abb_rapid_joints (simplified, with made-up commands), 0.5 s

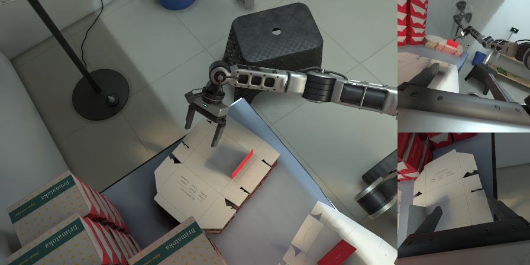R joints 72 56 -26 28 -99 83 -48, 558 -591 630, 61 32 -73, 25 -95 -20, 106. L joints 7 58 -18 137 119 -36 133, 316 64 672, 17 -98 -7, -97 -18 14, 110. Torso joints 22. Camera 725 -189 1636, -15 -37 -92, -82 56 -10
T_ROB_R: MoveAbsJ [71.7,56.4,-25.6,28.2,-99.2,82.9,-48.1], v10, fine, tool0;
T_ROB_R: g_MoveTo 106.0;
T_ROB_L: MoveAbsJ [6.6,58.1,-18.4,137.3,118.6,-35.8,133.3], v10, fine, tool0;
T_ROB_L: g_MoveTo 110.0;
Set_torso [22.1];

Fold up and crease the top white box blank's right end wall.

T_ROB_R: MoveAbsJ [77.6,53.6,-27.7,17.0,-102.0,80.9,-55.9], v100, fine, tool0;
T_ROB_L: MoveAbsJ [6.7,58.0,-18.4,137.3,118.6,-35.9,133.3], v10, fine, tool0;
